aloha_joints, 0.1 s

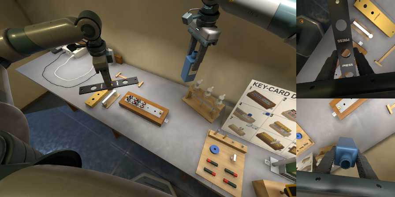R joints 98 15 -82 83 -84 100 -54, 640 -14 322, 0 0 -100, 83 56 0, 52. L joints 85 65 -76 126 93 -99 5, 475 338 241, 0 0 -100, 83 56 0, 45. Torso joints 766. Base. Camera 128 26 665, 59 20 -78, 31 -95 0
[1.482, 1.127, -1.333, 2.199, 1.631, -1.723, 0.094, 0.35, 1.702, 0.253, -1.438, 1.455, -1.468, 1.744, -0.944, 0.41, 0.766, 0.000, 0.000, 0.000]

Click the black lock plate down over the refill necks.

[1.483, 1.123, -1.333, 2.200, 1.631, -1.725, 0.098, 0.27, 1.702, 0.257, -1.436, 1.456, -1.467, 1.744, -0.945, 0.33, 0.766, 0.000, -0.002, -0.006]
